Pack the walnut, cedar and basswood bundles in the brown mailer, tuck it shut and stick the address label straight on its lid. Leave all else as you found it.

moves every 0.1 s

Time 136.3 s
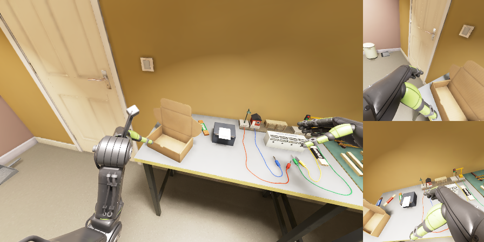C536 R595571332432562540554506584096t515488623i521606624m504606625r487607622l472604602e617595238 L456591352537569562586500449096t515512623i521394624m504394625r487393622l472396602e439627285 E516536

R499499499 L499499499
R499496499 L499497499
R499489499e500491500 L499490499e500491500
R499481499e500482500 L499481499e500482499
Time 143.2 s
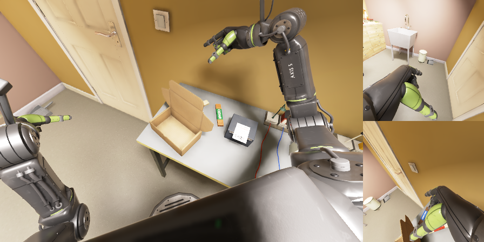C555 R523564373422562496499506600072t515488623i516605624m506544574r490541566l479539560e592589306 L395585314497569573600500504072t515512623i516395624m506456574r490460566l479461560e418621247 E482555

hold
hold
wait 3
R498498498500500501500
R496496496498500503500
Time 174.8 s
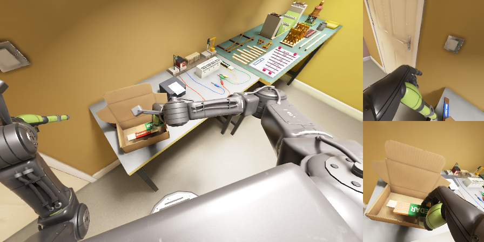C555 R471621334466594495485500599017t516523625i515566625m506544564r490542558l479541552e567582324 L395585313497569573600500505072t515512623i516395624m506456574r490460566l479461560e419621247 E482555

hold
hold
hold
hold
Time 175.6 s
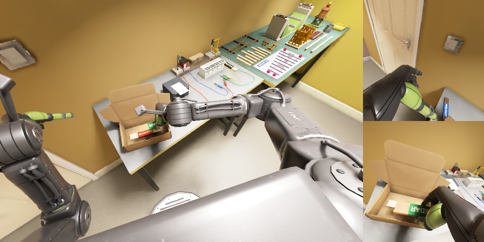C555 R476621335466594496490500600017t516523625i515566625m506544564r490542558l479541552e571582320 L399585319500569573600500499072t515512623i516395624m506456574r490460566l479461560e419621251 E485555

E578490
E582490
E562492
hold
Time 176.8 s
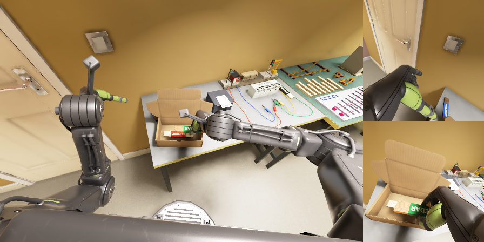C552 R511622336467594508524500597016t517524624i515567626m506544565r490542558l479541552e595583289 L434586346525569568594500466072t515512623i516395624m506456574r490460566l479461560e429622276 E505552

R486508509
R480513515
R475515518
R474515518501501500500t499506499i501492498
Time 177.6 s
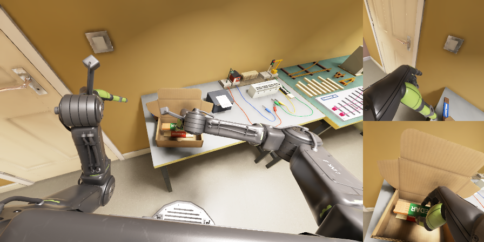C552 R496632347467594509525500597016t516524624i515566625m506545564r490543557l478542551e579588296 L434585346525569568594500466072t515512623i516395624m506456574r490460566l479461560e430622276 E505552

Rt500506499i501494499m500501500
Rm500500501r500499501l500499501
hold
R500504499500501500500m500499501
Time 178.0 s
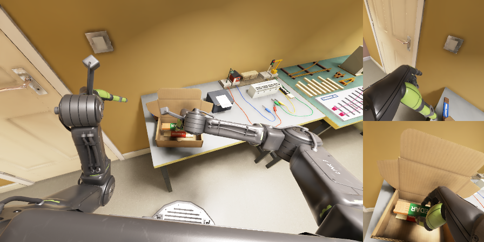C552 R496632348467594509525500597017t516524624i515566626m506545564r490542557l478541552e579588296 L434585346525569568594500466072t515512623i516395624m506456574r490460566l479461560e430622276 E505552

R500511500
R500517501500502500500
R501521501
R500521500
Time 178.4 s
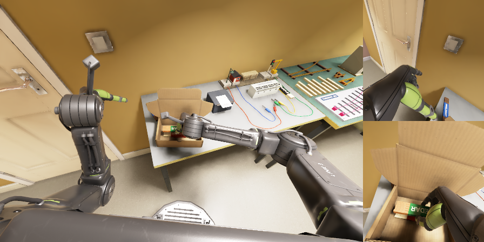C552 R496641348468594509527500596017t516524624i515566626m506544565r490542558l478541552e578592294 L434585346525569568594500466072t515512623i516395624m506456574r490460566l479461560e430622276 E505552

R500520499
R500515499e498504497
R501511498e499502498
R501506499e499502499
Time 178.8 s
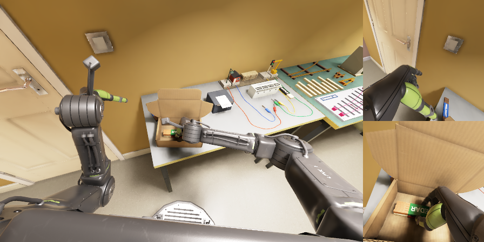C552 R496648348468594509527500596017t516524624i515566626m506544565r490542558l478541552e577595293 L434586346525569568594500466072t515512623i516395624m506456574r490460566l479461560e430622275 E505552

hold
hold
Rm500500501 Lt500499500i500501500
Rt500503499i500497499 Lt500488501i499511501
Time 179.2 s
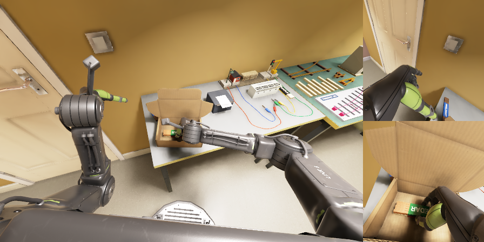C552 R496648348468594509527500596017t516524624i515566626m506544565r490542558l478541552e577595293 L434586346525569568594500466070t515511623i516396624m506456574r490460566l479461560e430622276 E505552

Rt500499500i500501500m500500499
Rt500498500i500502500m500500499 Lt500485501i500515501
Rt500496500i500504500 Lt500487500i500514500
Lt500486500i500513500
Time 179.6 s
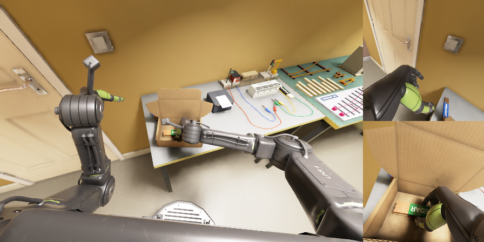C552 R496648348468594509527500596021t516521624i515569626m506544564r490542558l478541552e577595293 L434586346525569568594500466043t515494624i515414625m506456574r490460566l479461560e430622276 E505552

Rt500498500i500505500m500500502r500500501l500500501 Lt500492500i500507500
Rt499502500i500503500m500499506r500500503l500500503 Lt500489500i500509500m500500499r500500499l500500499
Ri500501500m500500506r500499504 Lt500497500i500504500m500500501r500499500
Rm500500506r500499504l500500503 Lt500497500m500500501
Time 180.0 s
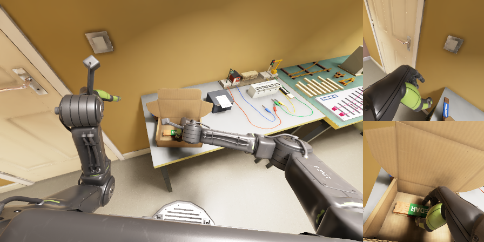C552 R496648348468594509527500596022t515521624i515573626m506543570r490541561l478541555e577595293 L434586346525569568594500466029t515484624i515423625m506456574r490460566l479461559e430622276 E505552

Rm500500505r500500503 Lt500494499i501508499m500500499r500500499
R500496499m500500502r500500502l501498504 L501500500500502501500t501483497i502518497m500500497r500500497l500499498
R500491499m500500502r500500502 L502503503500505503500t500495500i500505500m500500499r500501500l501500500
R502481499r500500502 L504507506500508506500t500506501i499492501m500500501r500500501l500500501
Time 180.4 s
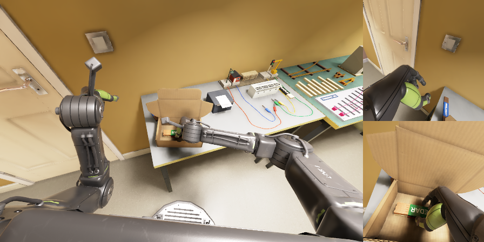C552 R496645348467594509527500596021t515522624i515572626m507543573r490541564l479539559e577595293 L434587347526570567592503461014t516474623i516433624m506457573r490460565l479461558e429622275 E505552

R504471498500500501500r500500502 L505511508499511509500
R511466493501501503500r500499501e517487501 L506513510499514510500
R522464487503502506500r500499501e530488493 L506513511499515511500t500502500i500498500
R531465485504502508500e540489485 L506513511499515511500
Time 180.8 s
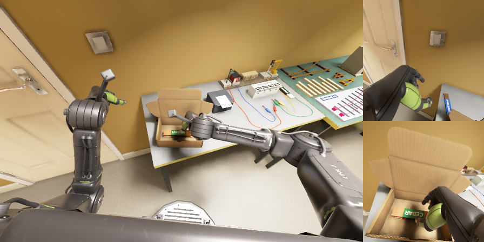C552 R503630345462591513529498596021t515522624i515572626m507543574r490540565l479539559e585590292 L437593351528575560580515443029t515484624i515423625m506456574r490460566l478461559e422623268 E505552

R535466488504501509500e543489480 L507513510499514511500
R536465495503501509500e541485480 L506513511500514510500
R534464502502501507500e536481483 L506512511500515510500
R531463509502501506500e530477486 L505513511499515511500
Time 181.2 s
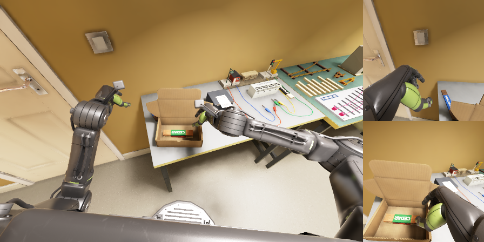C552 R517615344452586518531497595021t515522624i515572626m507543574r490540566l479539559e602583284 L439600356529580553562526426029t515483624i515423625m506456574r490460566l478461559e414621265 E505552

R529463513502501506500 L505513511499514511500
R529464516502500506500 L505513511499514510500
R531468520501501507500 L506513511499515510500
R531479525501502509500 L506513511499515511500
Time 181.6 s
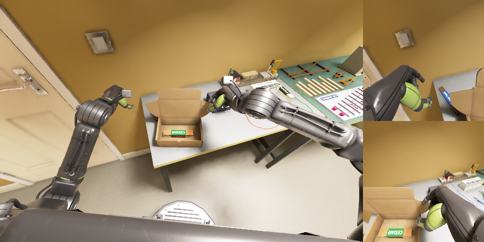C552 R530600352443580521533498594021t515522624i515572626m507543574r490540566l479539559e612574278 L442606361526585545540533414029t515483624i515423625m506456574r490460566l478461559e407618265 E505552

R530494529502503511500 L507513511500514511500
R524507525502503510500 L506512512500514510500
R515514516502502507500 L506512511499515510500
R507511508 L506513511499515511500
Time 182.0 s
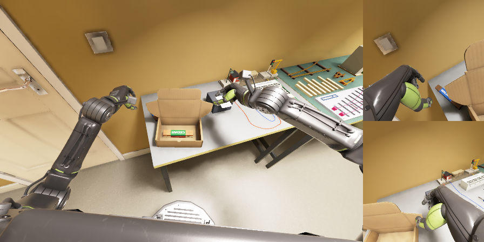C552 R539603361435571525536500593021t515522624i515572626m507543574r490540566l479539559e615575272 L444613366521590539514536408029t515483624i515423625m506456574r490460566l478461559e400614267 E505552

R501505502501501501500 L506512511499514511500
L506512510499514510500
L506512510499515510500
R500499499 L506512511499515510500
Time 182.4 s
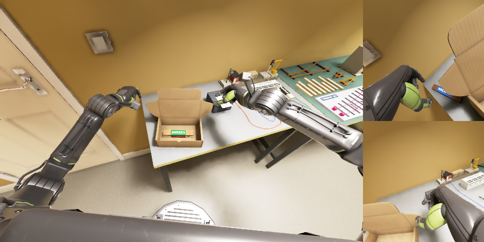C552 R539604362434571526537500593021t515522624i515572626m507543574r490540566l479539559e615576272 L447619371515593533487535407029t515483624i515423625m506456574r490460566l478461559e397608272 E505552

L506511511499514510500
L507511511499514510500
L506511510500515511500
L506510510500515511500
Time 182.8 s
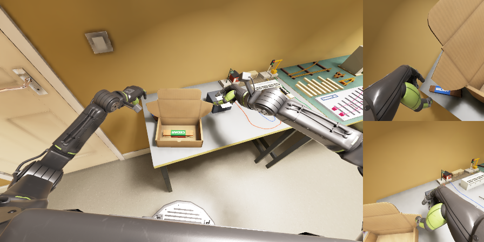C552 R539604362434571526537500593021t515522624i515572626m507543574r490540566l479539559e615576272 L449624376506595530462530413029t515483624i515423625m506456574r490460566l478461559e395603278 E505552

L506510510499514510500
L507509511499514510500
L507509511499515510500
L507510510499515511500
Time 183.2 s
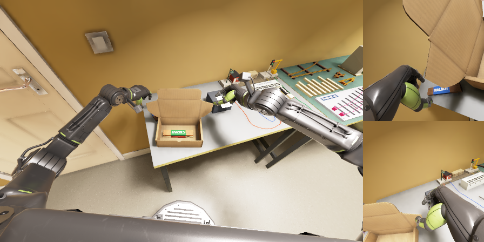C552 R539604362434571526537500593021t515522624i515572626m507543574r490540566l479539559e615576272 L452629381498596528440521423029t515483624i515423625m506456574r490460566l478461559e397599286 E505552

L506510510499514511500
L506510510499514510500
L507510510499515510500
L506512510500515511500
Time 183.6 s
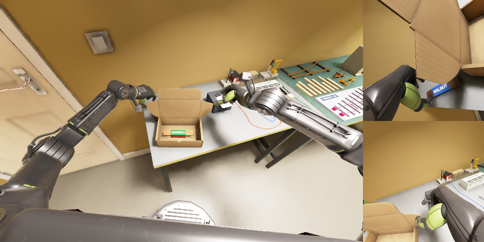C552 R539604362434571526537500593021t515522624i515572626m507543574r490540566l479539559e615576272 L454634386489595528422509438029t515483624i515423625m506456574r490460566l478461559e402595293 E505552

L507514510500514511500
L505517507499511508500
L503520504500506504500
L501515501500503502500
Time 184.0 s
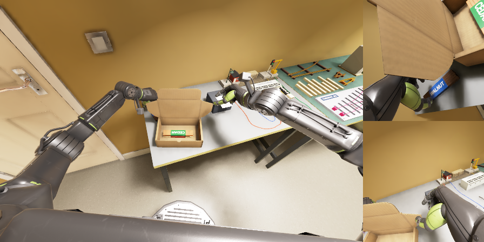C552 R539604362434571526537500593021t515522624i515572626m507543574r490540566l479539559e615576271 L456643389483594529414500450029t515483624i515423625m506456574r490460566l478461559e407594298 E505552

L499506499500501501500
hold
L500499498
hold
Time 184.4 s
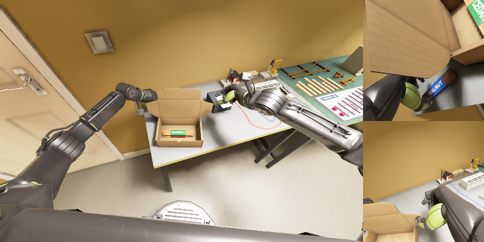C552 R539604362434571526537500593021t515522624i515572626m507543574r490540566l479539559e615576271 L456643389483594529413500450029t515483624i515423625m506456574r490460566l478461559e408595298 E505552

L499504499
L498511499
L498515498
L499515498
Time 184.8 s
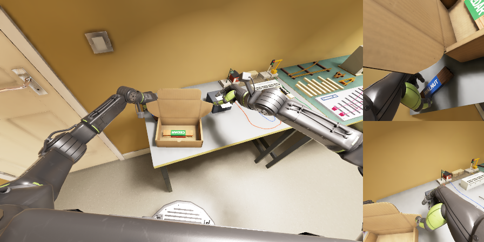C552 R539604362434571526537500593021t515522624i515572626m507543574r490540566l479539559e615576271 L455649389483594529413500450029t515483624i515423625m506456574r490460566l478461559e409596298 E505552

L499512499
L499510499
L500507498
hold
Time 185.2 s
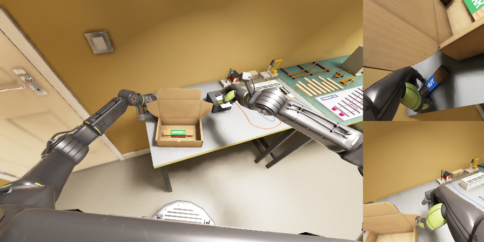C552 R539604362434571526537500593021t515522624i515572626m507543574r490540566l479539559e615576272 L455652389483594530413500450029t514484624i515423625m506456574r490460566l478461559e410598298 E505552

hold
Lt501498500i500501500
L499502499t501494500i501504500
L499501499
L499500499
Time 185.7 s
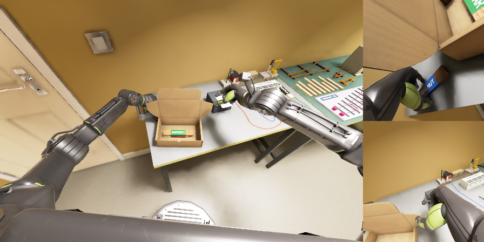C552 R539604362434571526537500593021t515522624i515572626m507543574r490540566l479539559e615576272 L455652390483594530413500450026t514481624i515424625m506456574r490460566l478461559e410598298 E505552

Lt501495500i500504500
Li500504500
Lt501496500i500499500
Lt500495500
L500501498
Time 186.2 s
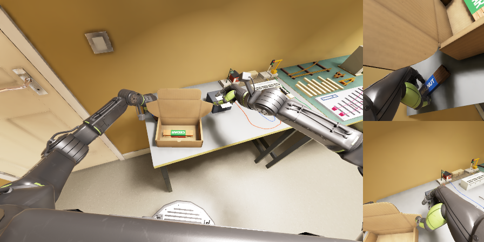C552 R539604362434571526537500593021t515522624i515572626m507543574r490540566l479539559e615576272 L455651389483594530413500450021t515477625i515426625m506456574r490460566l478461559e410597297 E505552

Lt501495500
Lt501495500
Lt501494500
hold
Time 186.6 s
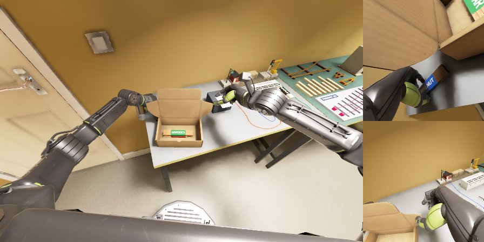C552 R539604362434571526537500593021t515522624i515572626m507543574r490540566l479539559e615576272 L455652389483594530413500450016t514473625i515425625m506456574r490460566l478461559e410598297 E505552

Lt501494499
Lt502494499
hold
Lt501500500
Lt501496499i500505500m500500499r500500499l501500499
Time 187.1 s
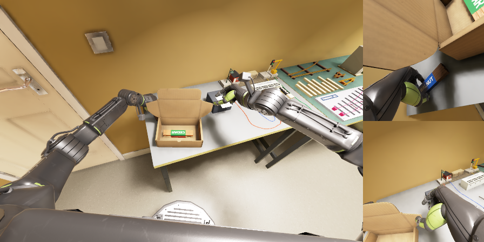C552 R539604362434571526537500593021t515522624i515572626m507543574r490540566l479539559e615576272 L455652389483594530413500450013t514469624i515425625m506456574r490460566l478461559e410598297 E505552

Lt502490497i501511498m500500497r500500497l501500497
Lt502487496i501514498
Lm500500497r500500497
Lt502488496i502514497m500500497r500500497l501500498
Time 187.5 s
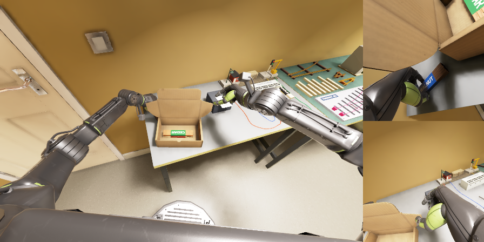C552 R539604362434571526537500593021t515522624i515572626m507543574r490540566l479539559e615576272 L455652389483594530413500450010t514467624i515427625m506456571r490460563l479461557e410598297 E505552

Lm500500497l501499498
L499500498t501488496m500500497r500500497l500500498
L499495498m500500497r500500497l500500498
L498489498
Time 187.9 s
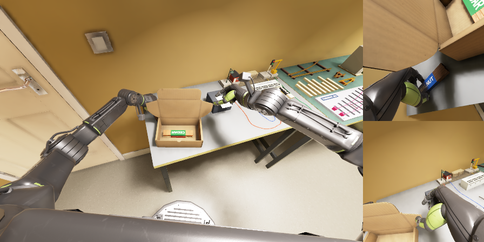C552 R539604362434571526537500593021t515522624i515572626m507543574r490540566l479539559e615576271 L455651389483594529413500450011t515468624i515427625m506456567r490460559l479461554e410597297 E505552

L496478497500499500500t501492498i501508499m500500497r500499497l500499498
L491473493500497499500t500495499i500505499
L479480485500494498500m500499498r499499499
L467492476500490497500m500499500r499498500l500499500
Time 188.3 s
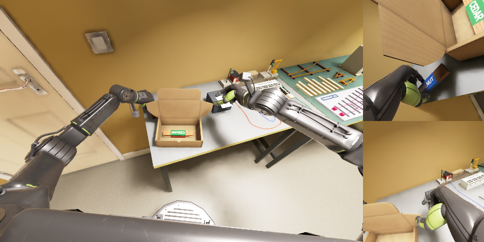C552 R539604361434571526537500593021t515522624i515572626m507543574r490540566l479539559e615576271 L448642384482594528417501444012t514468624i515427625m506456564r490459557l479460552e403595294 E505552

L463498470500488497500
L466499466501487497500
L476494462501486498500t501492498i501507499
L488487459501485499500t501491498i501509499m500500499r500499499l500500499
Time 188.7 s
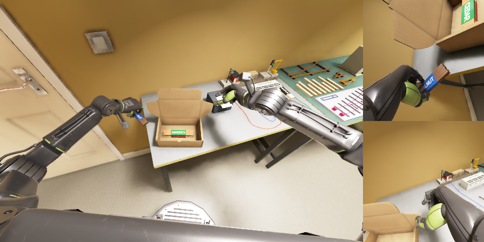C552 R539604362434571526537500593021t515522624i515572626m507543574r490540566l479539559e616576272 L436641369480595526430505429012t514468624i515427625m506455565r490458558l478459552e388595279 E505552

L501479460502485500500t501489497i501510498
L511475462502486500500t501488497i501512498m500500498
L520472465501488501500t501487496i502513497r500500499
L525471469501489502500l500499499
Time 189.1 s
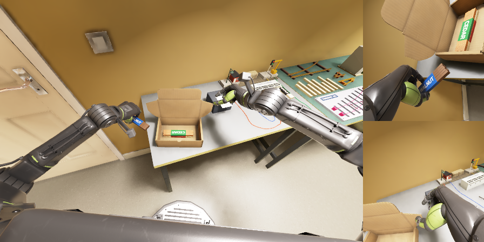C552 R539604362434571526537500593021t515522624i515572626m507543574r490540566l479539559e615576272 L441630353475594524445506417011t514468624i515427625m506455563r490457556l478459551e384596271 E505552

L530472473501488502500
L534475475501488501500
L539479479500488501500
L543484483500487501500e548520534
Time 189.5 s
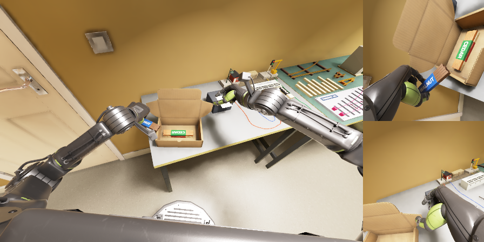C552 R539604362434571526537500593021t515522624i515572626m507543574r490540566l479539559e615576272 L455621343469593520461507408011t514468624i516428625m506455563r490457556l478458551e395604277 E505552

Re501496501 L546491488499487501500
L548498494498487501500
L547506500498486500500
L545513504497487499500t501490497i500511498
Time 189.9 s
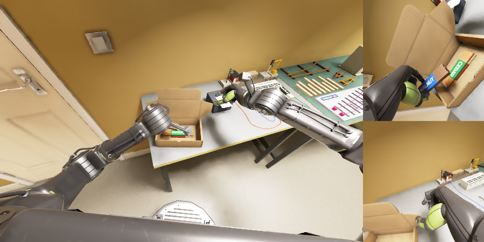C552 R539604362434571526537500593021t515522624i515572626m507543574r490540566l479539559e615575272 L475622341465593511481504402011t514468624i516428625m506455563r490457556l478458551e420610289 E505552

L541519509497488499500t501491498i500509499
L536522512498489499500t501492498i500508499
L527520511498492498500t501491497i501509498
L517515508499495498500t502489497i502511498
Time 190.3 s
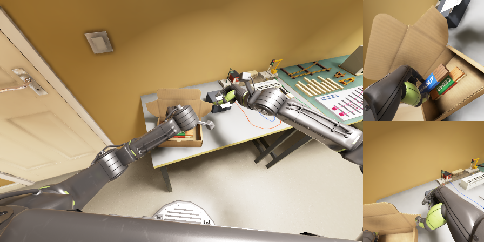C552 R539604362434571526537500593021t515522624i515572626m507543574r490540566l479539559e615575272 L489631345465594502496500400011t514468624i515427625m506455563r490457556l478458551e438612292 E505552

L508508504500497499500t501488496i502513497
Lt501489497i501511498
Lt500494498i500506499
Lt500495499i500505499m500500501l501501501
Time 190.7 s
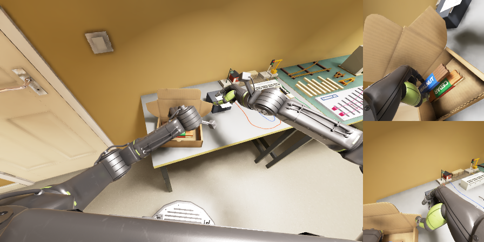C552 R539604362434571526537500593021t515522624i515572626m507543574r490540566l479539559e615575272 L491632346466594501498500400012t514468624i515427625m506455563r490457556l478458551e441613292 E505552

Lr500500501
Lm500500502
L498498499l501500501
hold
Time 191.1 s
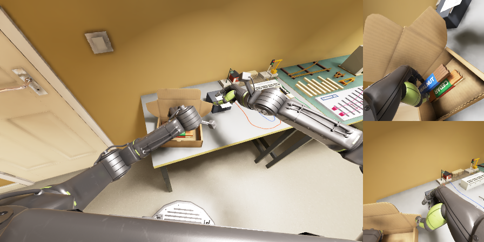C552 R539604362434571526537500593021t515522624i515572626m507543574r490540566l479539559e615575272 L491632346466594501497500400012t514469624i515427625m506455565r490457557l478459552e441613292 E505552

hold
hold
L499505497500499500500
L499511496500497500500
L499517496500497500500
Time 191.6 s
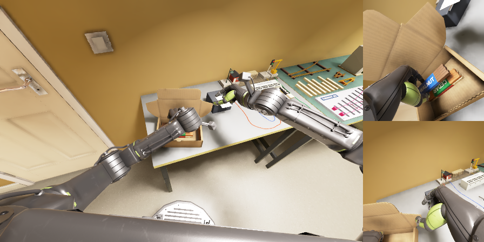C552 R539604362434571526537500593021t515522624i515572626m507543574r490540566l479539559e615575272 L491635345466594500500500400012t514469624i515427625m506455565r490457557l479459552e441613291 E505552

L499519497500498500500
L498517498
L499513499
L499510499e498500499
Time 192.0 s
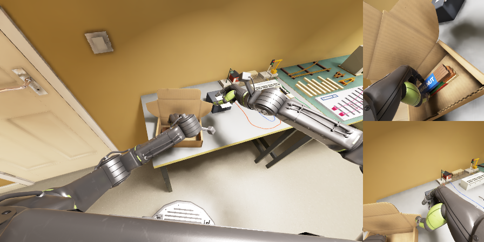C552 R539604362434571526537500593021t515522624i515572626m507543574r490540566l479539559e615575272 L491642345465594500501500400012t514469624i515427625m506455565r490457557l479459552e441616288 E505552

L499507499
L499503499
hold
hold
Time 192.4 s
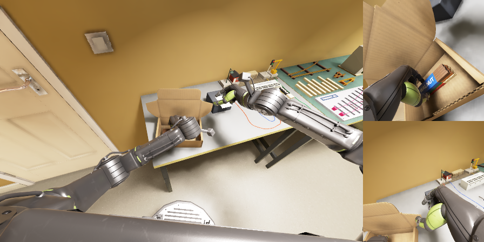C552 R539604362434571526537500593021t515522624i515572626m507543574r490540566l479539559e615575272 L491645345465594500501500400012t514469624i515427625m506455565r490457557l479459552e440616288 E505552

hold
Lt500497499i500503500
Lt500499500i500501500
Lt500502500i500498500
Lt500503500i500498500
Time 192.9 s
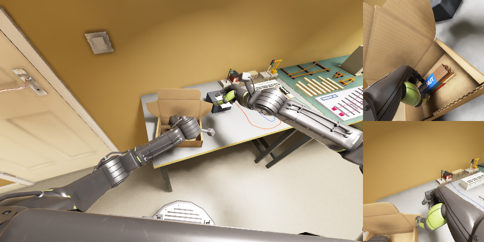C552 R539604362434571526537500593021t515522624i515572626m507543574r490540566l479539559e615575272 L491645345466594500501500400014t514470624i515426625m506455565r490457557l479459552e440616288 E505552

Li500498500
Lt500502500
L499496500t501506500i501502500m500501505r500502504l500500503
L499491499t501506500i500504500m500500506r500501504
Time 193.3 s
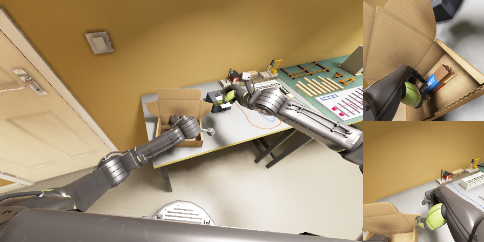C552 R539604362434571526537500593021t515522624i515572626m507543574r490540566l479539559e615575272 L491644345466594500501500400018t514474624i515425625m506456567r490458559l479459554e440616288 E505552

L497483498500499498500i500504500m500500506r500502506l500501503
L493473497501499495500m500500505r500501505l500501502
L487470496502498491500r500502503l501502504
L481475494502497487500r500500502
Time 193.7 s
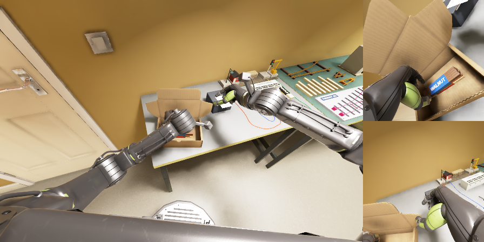C552 R539604362434571526537500593021t515522624i515572626m507543574r490540566l479539559e615575272 L487633344475597501504502400020t514478624i515428625m506456573r490460565l479461558e437615288 E505552

L478481493503496484500m500500501r500500502
L476484494503496484500m500500501l500500501
L475482496503496484500l500500501e473504486
L475479498504496484500
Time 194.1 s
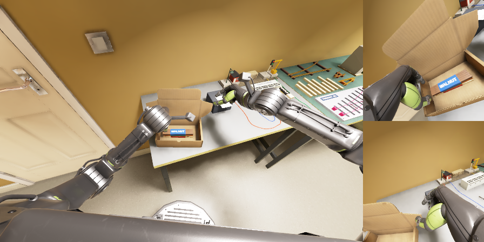C552 R539604362434571526537500593021t515522624i515572626m507543574r490540566l479539559e615575272 L478625342500600505511505401020t515478624i515428625m506456574r490460566l479461559e426617282 E505552

L474476501504496484500
L472472504503496483500
L471468506503496483500
L471465509504496484500
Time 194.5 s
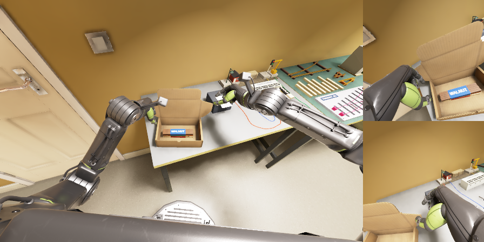C552 R539604362434571526537500593021t515522624i515572626m507543574r490540566l479539559e615575272 L468613345525596510518506402020t515478624i515428625m506456574r490460566l479461560e417617277 E505552

L472465512504496484500
L474468515503496484500
L477474517503496484500
L480483519503496483500
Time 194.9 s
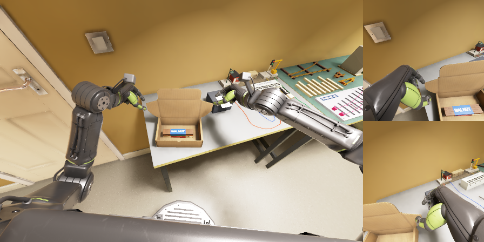C552 R539604362434571526537500593021t515522624i515572626m507543574r490540566l479539559e615575272 L458600352547587517525505403020t515478624i515428625m506456574r490460566l479461560e414616278 E505552

L485495519503496483500
L490506519502496484500
L494512517502497486500
L496513513502498489500
